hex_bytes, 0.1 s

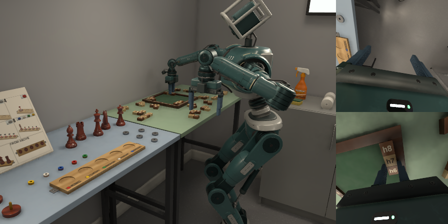R 34 540 2132, 0 100 -1, 53 1 85, 28. L 152 360 1145, 0 100 -1, 83 0 -55, 110. Base. Camera 1373, 1 31 95, 100 -2 0

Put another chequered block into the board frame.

8008008008017FE80A9B6800800800800800800000800800800
